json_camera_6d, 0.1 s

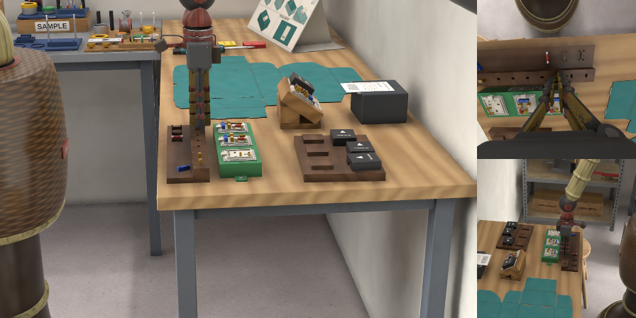R -84 -88 1746, 1 93 36, -8 -36 93, 6. Base. Camera 603, -1 -93 -36
{"arm": {"position": [-0.084, -0.088, 1.746], "rotation": [-0.997, 0.034, -0.072, -0.079, -0.358, 0.931], "gripper": 0.006}, "base": [0.000, 0.000, 0.000]}

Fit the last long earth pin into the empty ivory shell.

{"arm": {"position": [-0.084, -0.093, 1.744], "rotation": [-0.997, 0.036, -0.071, -0.079, -0.358, 0.930], "gripper": 0.000}, "base": [0.000, 0.000, 0.000]}
